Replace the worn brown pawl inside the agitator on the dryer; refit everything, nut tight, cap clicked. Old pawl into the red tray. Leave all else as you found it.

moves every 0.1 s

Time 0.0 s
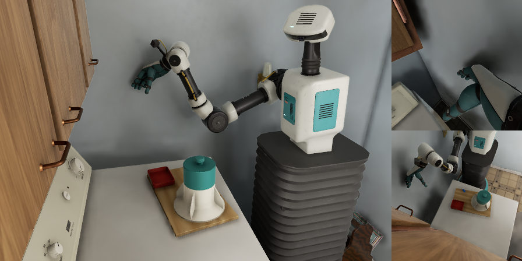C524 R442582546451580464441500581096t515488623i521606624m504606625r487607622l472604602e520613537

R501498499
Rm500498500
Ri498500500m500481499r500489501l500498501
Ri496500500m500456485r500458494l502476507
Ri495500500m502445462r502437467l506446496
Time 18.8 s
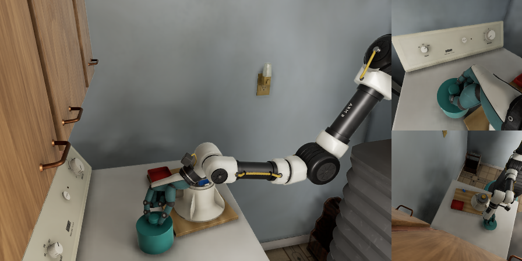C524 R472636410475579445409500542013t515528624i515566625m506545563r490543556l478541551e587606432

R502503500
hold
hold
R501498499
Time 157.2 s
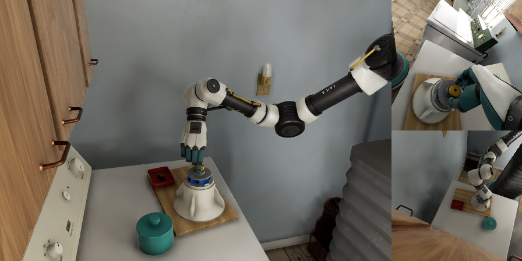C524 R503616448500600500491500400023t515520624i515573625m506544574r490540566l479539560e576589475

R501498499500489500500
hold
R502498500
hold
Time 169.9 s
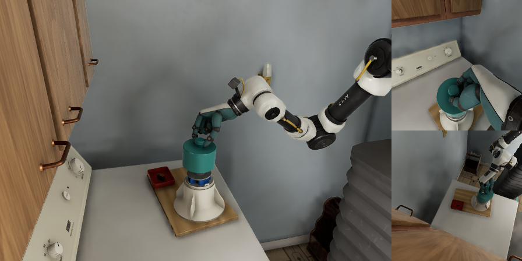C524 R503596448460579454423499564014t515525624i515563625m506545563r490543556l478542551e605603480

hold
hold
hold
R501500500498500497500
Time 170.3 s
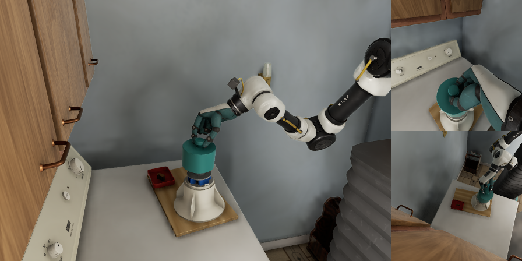C524 R503596448460579454423499564014t515525624i515563625m506545563r490543556l478542551e604603479

R501502501496500496500
R500508502497500496500
R500515500
R501520499t503518495i502484495
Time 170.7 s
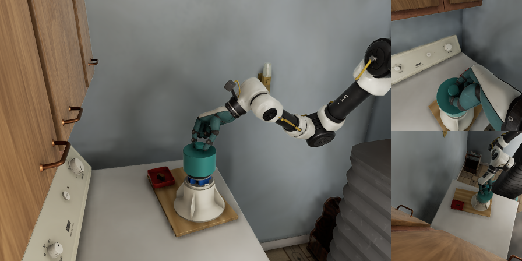C524 R503599449464579451423505564014t515525624i515563625m506545563r490543556l478542551e605601482

R501521498
R501518498
R501514498
R501510499
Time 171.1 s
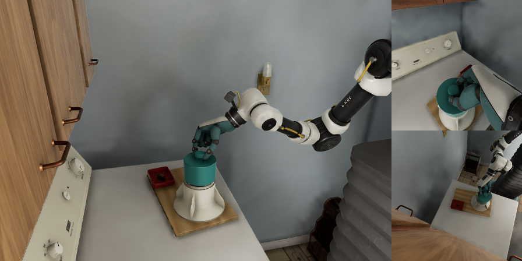C524 R503608449464579451423505564014t515525624i515564625m506545563r490543556l478542551e609604479

R500506499
R500502499
hold
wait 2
R500499499t502520494i503482494
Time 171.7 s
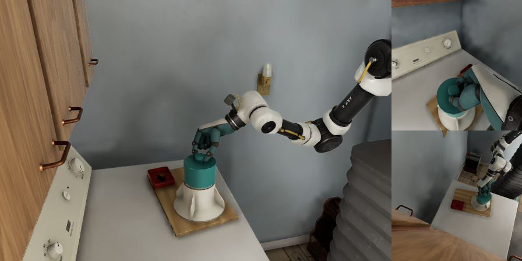C524 R503609449464579451423505564014t515525624i515564625m506545563r490543556l478542551e610605478

R500501499
R500503499
R501504498
R501504498
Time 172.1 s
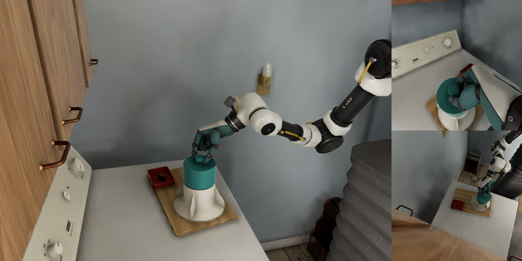C524 R503610449464579451423505564014t515526624i515564625m506545563r490543556l478542551e611605478

R500505499
R500505499
R501507499
R500509498
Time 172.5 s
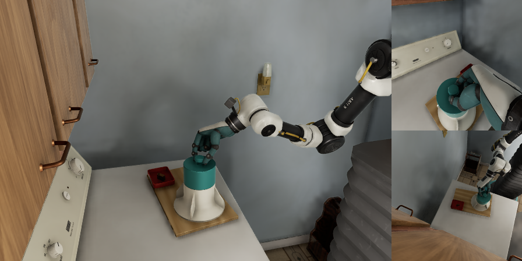C524 R503611449463579451423504564013t516526624i515564625m506545563r490543556l478542551e611605477

R500511498
R500513498
R500515498i503480493
R500515498
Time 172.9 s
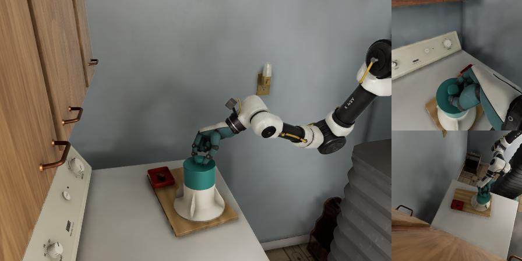C524 R503611449462579451423503564013t517526624i516563625m506545563r490543556l478542551e612606477

hold
hold
R500510497
R500506497
R500502497
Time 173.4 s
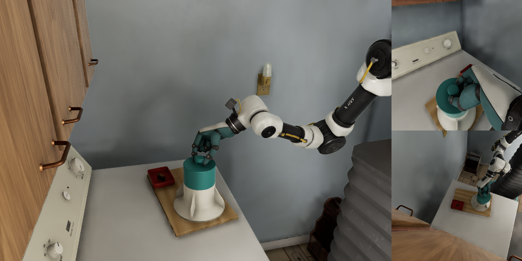C524 R503611449462579451423503564014t517525624i516563625m506545563r490543556l478542551e611606477

R501499498
R501498498
hold
hold
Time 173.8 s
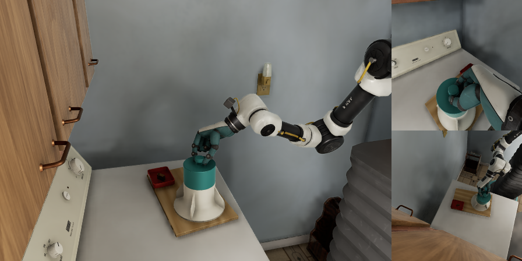C524 R503611449464579451423505564014t516526624i516563625m506545563r490543556l478542551e611605478

R501499498t501514496i502485495
Rt500505499i500495499
Rt500499500i500501500
Rt500497500i500503500
Rt500495500i500504500
Rt500491500i500511500m500499505r500498503l500499502
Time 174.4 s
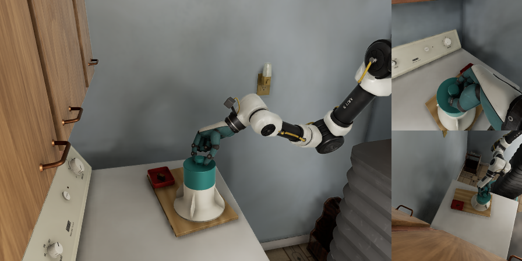C524 R503611449464579451423505564019t515522624i516567625m506545563r490543556l478542551e611605477

Rt500495500i500512499m500498507r500497504l501498506
Ri500512499m500498508r500498506
Ri500509500m500500506l500499502
Ri499505500m500501504r500500502l500500502
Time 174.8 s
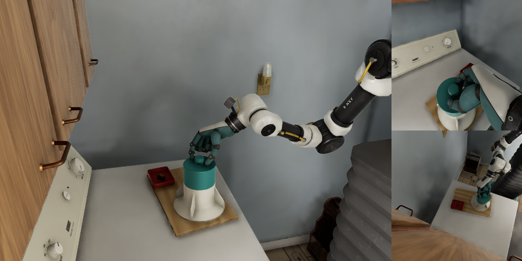C524 R503611449464579451423505564028t515518624i516579625m506543572r490540562l478539556e611605478

Rm500501503r500500502
R500498499i499501500r500500502
R500497499i499500501r500500502l500500502
Ri499499501r500500502
Ri500497500r500500502
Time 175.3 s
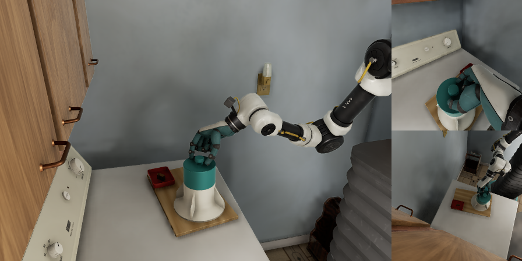C524 R503611449464579451423505564029t515518624i515580625m506544574r490540565l478539559e611605478

R500498498i501496500
hold
Ri500498500
R501494500
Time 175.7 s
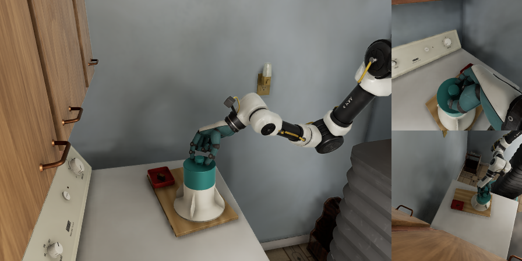C524 R503611449464579451423505564027t515518624i515576625m506544574r490540566l478539559e611605478

R503484502
R506474504501500501500
R509466505502500503500
R511467504502500503500
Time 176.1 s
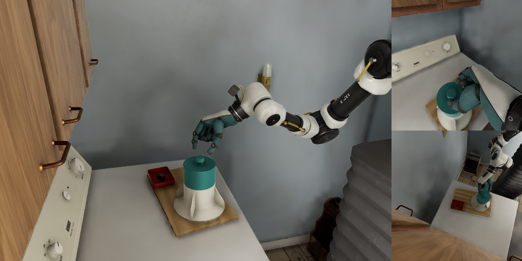C524 R506601451462579452423502564027t515518624i515576625m506544574r490540566l478539559e609600485

R511473503
R508483502501500501500
R504492500
hold
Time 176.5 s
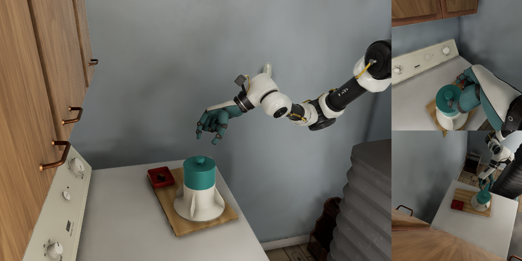C524 R508595452461579453423500564027t515518624i515576625m506544574r490540566l478539559e610592495

hold
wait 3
R499499498
hold
hold
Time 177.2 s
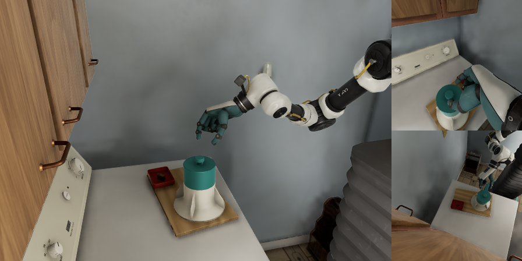C524 R508595452461579453423500564027t515518624i515576625m506544574r490540566l478539559e609593495

hold
hold
hold
hold
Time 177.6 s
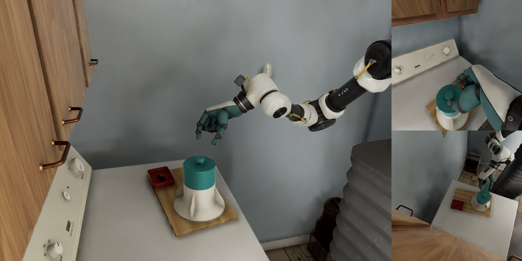C524 R508595452461579453423500564027t515518624i515576625m506544574r490540566l478539559e609593495

hold
hold
hold
hold
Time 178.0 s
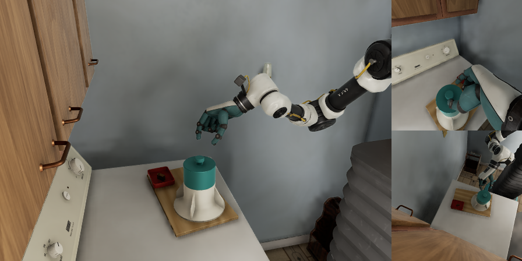C524 R508595452461579453423500564027t515518624i515576625m506544574r490540566l478539559e609593495

done
